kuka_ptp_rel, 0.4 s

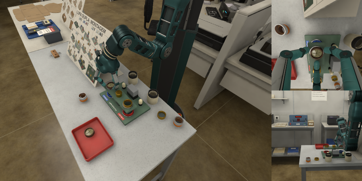R joints 29 6 122 -20 -93 -155, 375 -211 92, 0 0 -100, -46 89 0, 48, tips 0 -33 152, 28 16 152, -28 16 152. Torso joints 730. Base. Camera 818 76 588, -65 -23 -73, -35 94 1

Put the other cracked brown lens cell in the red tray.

PTP_REL {A1 0.20, A2 -0.27, A3 -0.76, A4 0.28, A5 0.79, A6 0.22}
GRIP(36.3)
SET_thumb({thumb_x 0.0, thumb_y 4.4, thumb_z 0.9})
SET_index({index_x -2.2, index_y -2.1, index_z 1.4})
SET_middle({middle_x 2.6, middle_y -2.0, middle_z 1.2})
